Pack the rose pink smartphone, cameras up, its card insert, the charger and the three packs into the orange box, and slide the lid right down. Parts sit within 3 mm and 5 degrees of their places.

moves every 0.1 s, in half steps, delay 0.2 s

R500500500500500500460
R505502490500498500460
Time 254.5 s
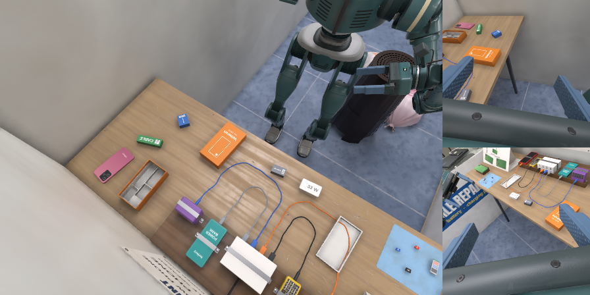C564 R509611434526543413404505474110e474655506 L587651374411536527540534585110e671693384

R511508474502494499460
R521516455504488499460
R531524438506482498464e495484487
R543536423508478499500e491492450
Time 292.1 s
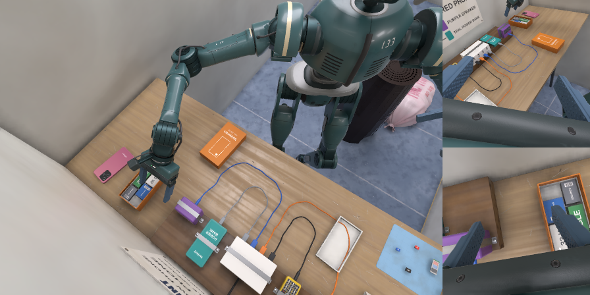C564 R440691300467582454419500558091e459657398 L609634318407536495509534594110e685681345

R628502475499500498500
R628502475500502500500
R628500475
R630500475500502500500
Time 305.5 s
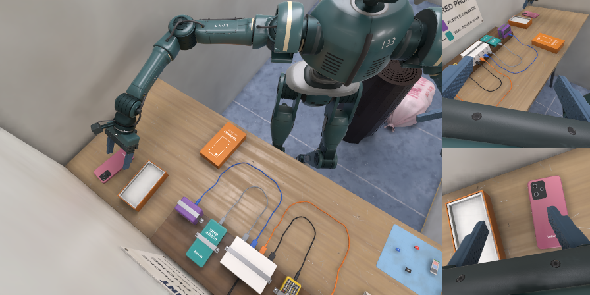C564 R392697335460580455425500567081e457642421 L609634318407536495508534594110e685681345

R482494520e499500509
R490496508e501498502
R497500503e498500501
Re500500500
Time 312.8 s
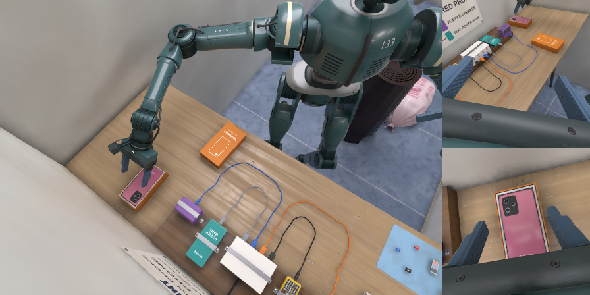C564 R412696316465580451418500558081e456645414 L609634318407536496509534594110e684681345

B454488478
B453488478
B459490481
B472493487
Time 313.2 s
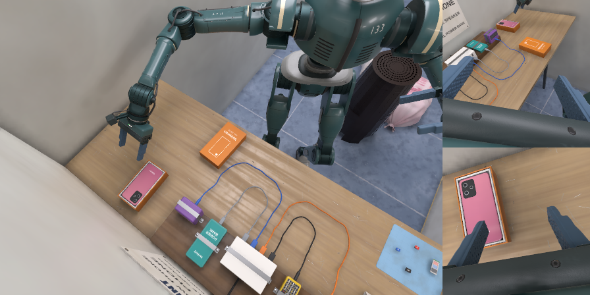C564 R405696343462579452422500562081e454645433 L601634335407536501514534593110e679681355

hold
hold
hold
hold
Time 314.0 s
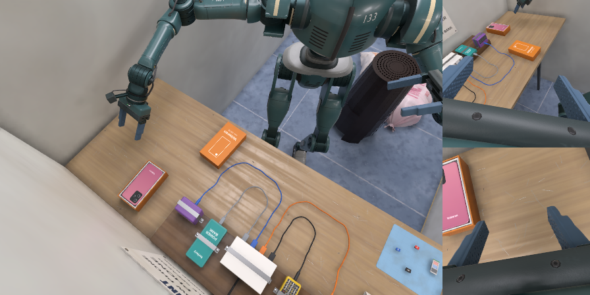C564 R401696358461579453423500564081e453645451 L597634344407536504517534593110e675681364

hold
R515498500500500500523
R535496501
R558492505
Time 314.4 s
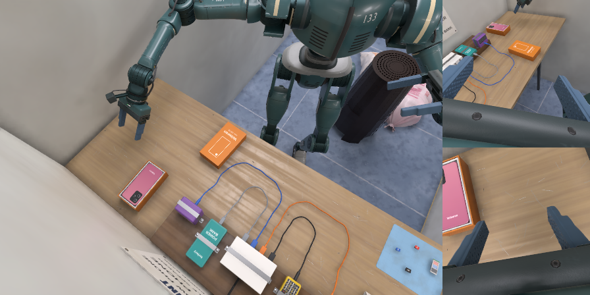C564 R402696358461579453424500564081e453645452 L597634344407536504517534593110e675681364

R577490504502500499500
R597488505
R612486505501500497500
R619484507501500497500
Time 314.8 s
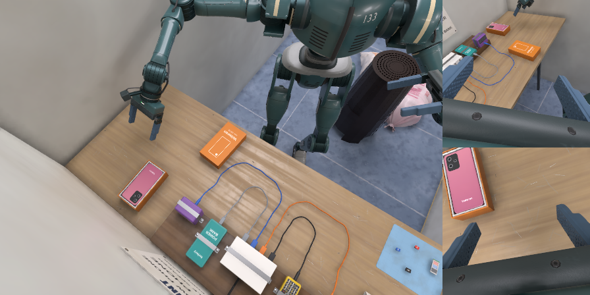C564 R416694358461580454424500564104e454644456 L597634344407536504517534593110e675681364

R623486507
R623486507504498499500
R623484505
R623484505503500497500
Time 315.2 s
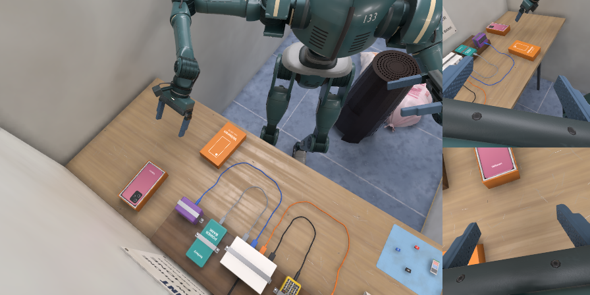C564 R442690360461580454424500565104e454643459 L597634344407536504517534593110e675681364

R621486506
R619486507
R609486504e498506430
R592490504504498499500
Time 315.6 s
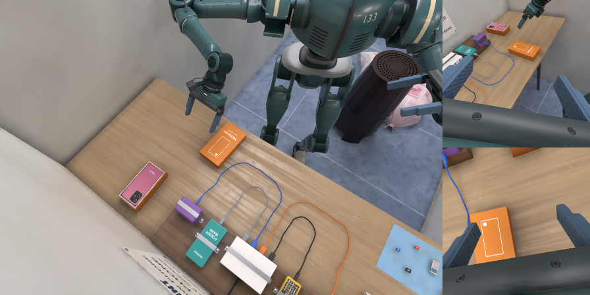C564 R469687361462581455424500564104e453645453 L597634344407536504517534593110e675681364

R571490504
R548494502
R530496501
hold
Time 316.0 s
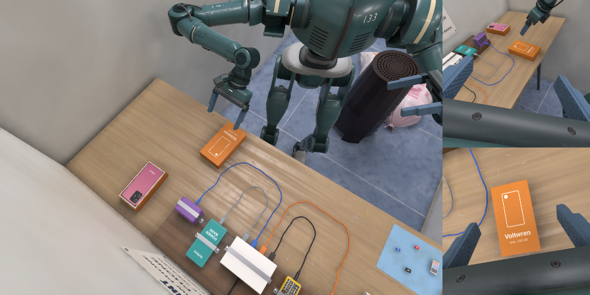C564 R488684361463582456423500564104e454646437 L597634344407536504517534593110e675681364

R504500499
hold
hold
hold
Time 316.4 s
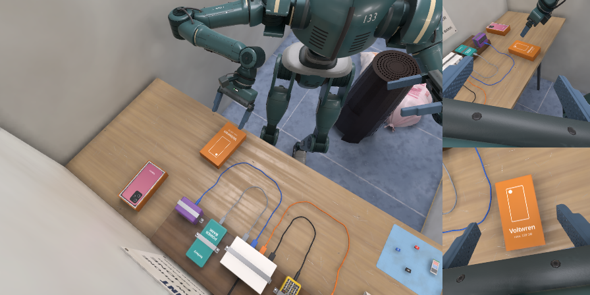C564 R490684361463582456423500564104e454646435 L597634344407536504517534593110e675681364

hold
R497518497
R495538493
R493560488500502500500
R492574484
R488586481499500498500
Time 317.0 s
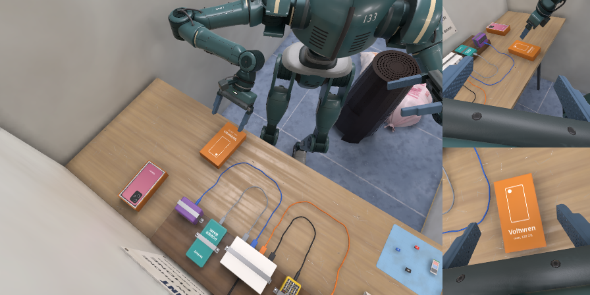C564 R489688361463582456423499564104e454648435 L597634344407536504517534593110e675681364

R488590481499500498500
R490584485
R490570487
R494550490
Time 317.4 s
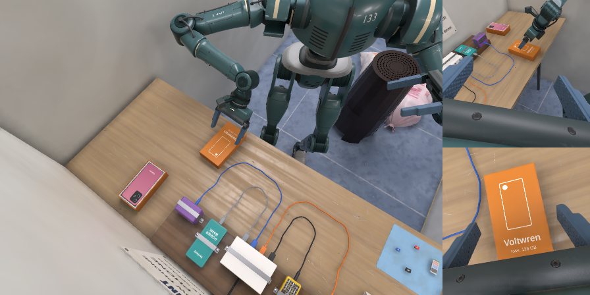C564 R487706357463582456424500565104e455653434 L597634344407536504517534593110e675681364

R496530495
R497516499
hold
hold
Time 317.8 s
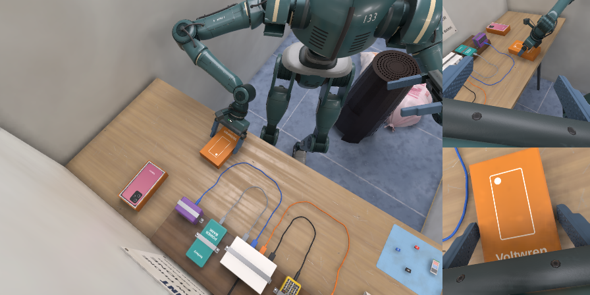C564 R485718354463582456424500565104e456657433 L597634344407536504517534593110e675681364

hold
hold
hold
R501498497
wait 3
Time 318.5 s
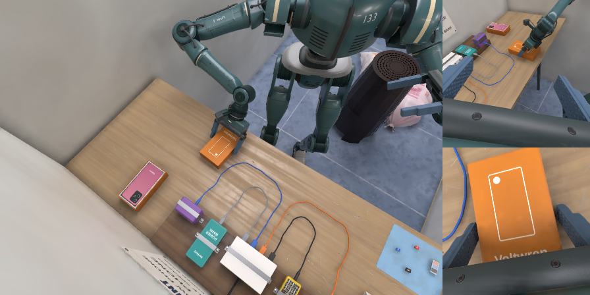C564 R485718354463582456424500564104e456657432 L597634344407536504517534593110e675681364

R500500500500500500497
hold
R500500500500500500497
hold
R500500500500500500497
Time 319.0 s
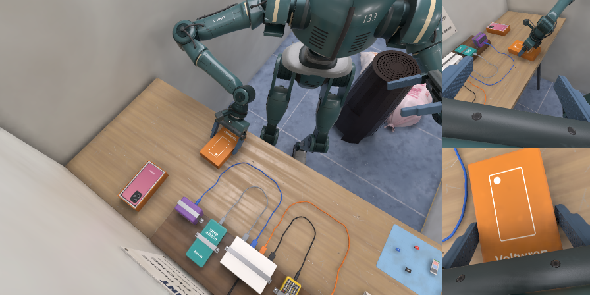C564 R485718354463582456424500565101e456657432 L597634344407536504517534593110e675681364

hold
R500500500500500500497
hold
R500500500500500500497
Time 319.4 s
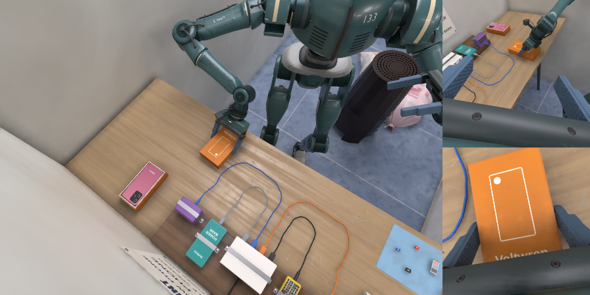C564 R485718354463582456424500564093e456657432 L597634344407536504517534593110e675681364

hold
R498492501
R496474500
R482458498
R458448497500498500500
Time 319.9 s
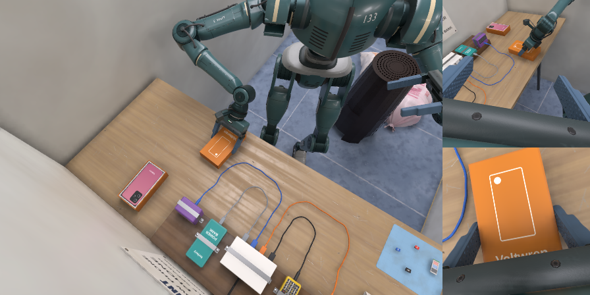C564 R485717354463582456424500564092e456657433 L597634344407536504517534593110e675681364

R429454496500496500500
R398470493500496500500
R380484491500496500500
R373484490
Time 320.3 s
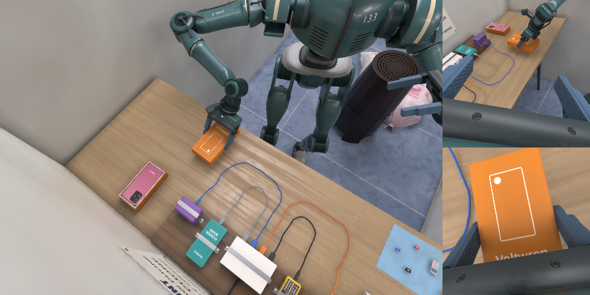C564 R476708354463582456423500563092e454652439 L597634344407536504517534593110e675681364

R374484492498498501500
R372484492498496501500
R372486492
R372486491499496503500
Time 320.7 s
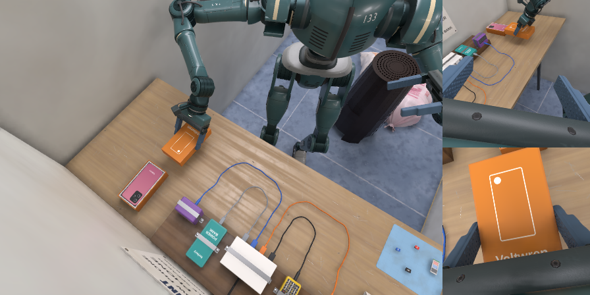C564 R449704352465582455421500562092e453647450 L597634344407536504517534593110e675681364

R376488491
R379492492e498500473
R394496492500498500500
R413500493501496502500
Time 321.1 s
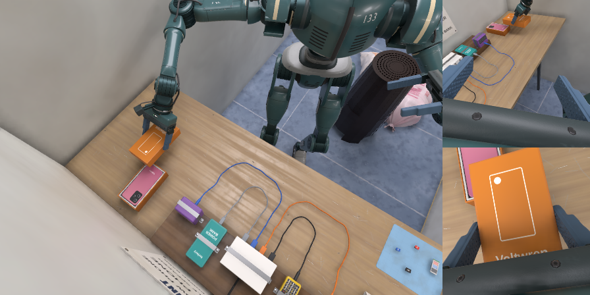C564 R420702351466582454419500559092e453647449 L597634344407536504517534593110e675681364

R438506495
R460508496
R480506497
R493502498498500501500
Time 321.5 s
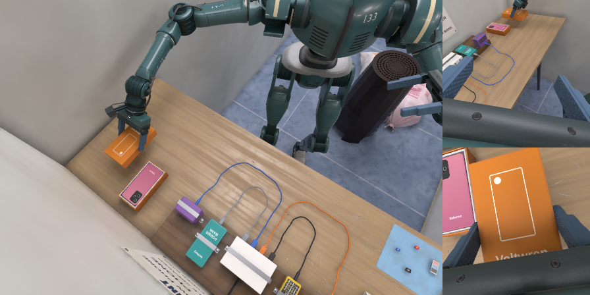C564 R401702350467582453418500558092e453648442 L597634344407536504517534593110e675681364

hold
hold
hold
R507502484501500497500
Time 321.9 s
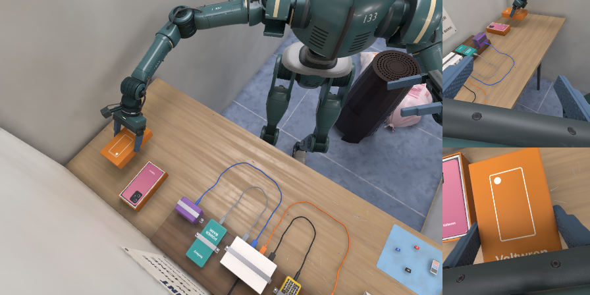C564 R398702350467582453418500558092e454649440 L597634344407536504517534593110e675681364

R514502464500500496500
R522502442500500494500
R525502428500500494500
R529502420499500492500
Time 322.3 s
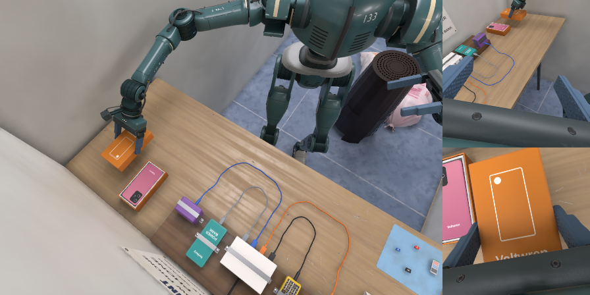C564 R399703346468582453418501558092e454650437 L597634344407536504517534593110e675681364

R528502418499500492500
R529502420499500492500
R529502420499500492500
R522508435498500494500
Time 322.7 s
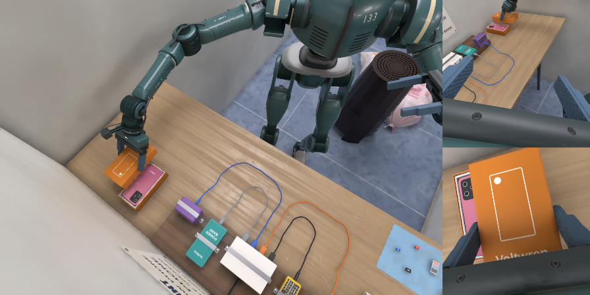C564 R406703327474584452418508557092e461653414 L597634344407536504517534593110e675681364

R515514455499500496500
R506518478
R504516494
R501510508
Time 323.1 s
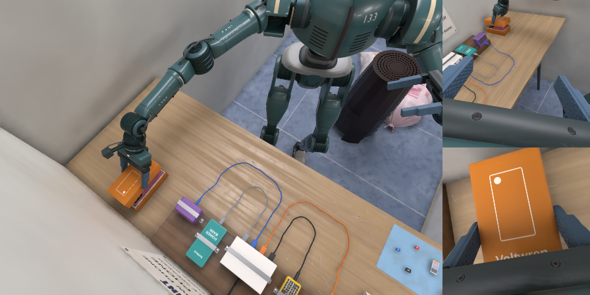C564 R410706314479585451419512557092e472653397 L597634344407536504517534593110e675681364

R507504517
R508504514496502501500
R507506506493500505500
R508506499493500505500
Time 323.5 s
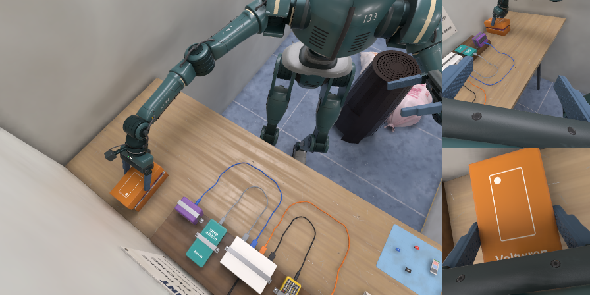C564 R411708316478585452419512557092e468654402 L597634344407536504517534593110e675681364

R510504498494500502500
R509502496
R506500498500500500500
R506502498504500505500
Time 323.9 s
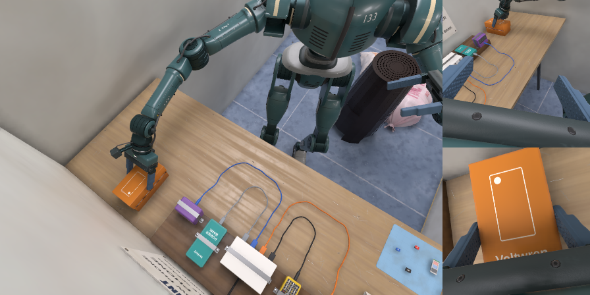C564 R413709316475581447419512557092e464656410 L597634344407536504517534593110e675681364

R504504499506500510500
R504506499509498512500
R504506499509498512500
R502508499505500507500
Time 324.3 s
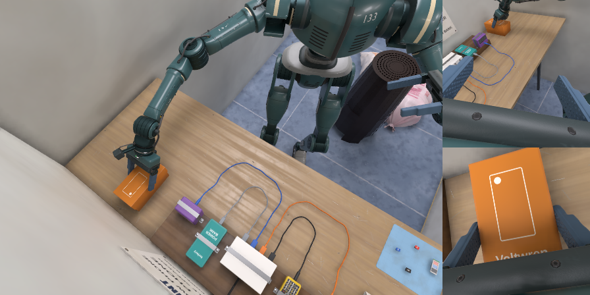C564 R414710315470581450418506558092e464656409 L597634344407536504517534593110e675681364

R502508499503500501500
hold
R502500499500500500500
hold
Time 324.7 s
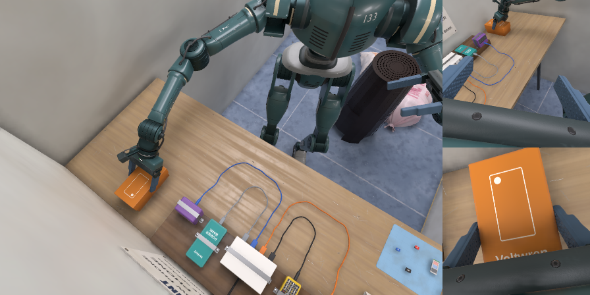C564 R414711315467582453418500557092e465656408 L597634344407536504517534593110e675681364

hold
R500508500
R500516500
R500520500
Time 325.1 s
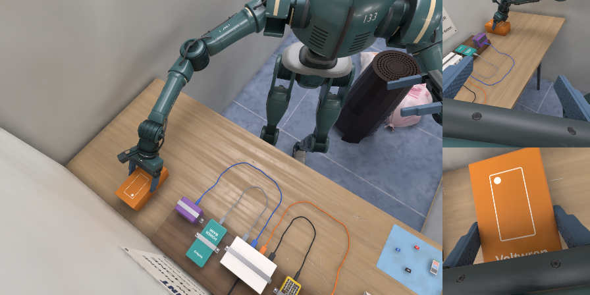C564 R414711315467582453418500557092e465656408 L597634344407536504517534593110e675681364

R500518500
R500518500
R500514500
R500508500
